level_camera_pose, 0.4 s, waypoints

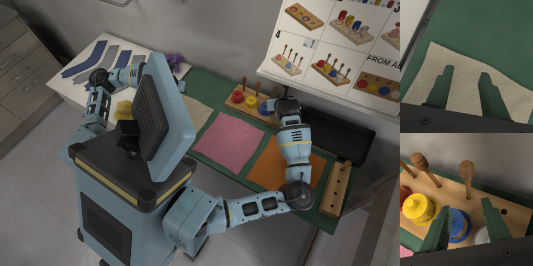R 212 896 673, -1 68 74, 100 0 1, 40. L -229 916 796, 15 90 40, 93 0 -36, 34. Base. Camera 1813, -13 85 50, 99 15 0
R553724418499568574600500501040 L443729449515590540593500464034 B500500500

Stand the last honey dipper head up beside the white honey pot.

R555724389514567573598500482034
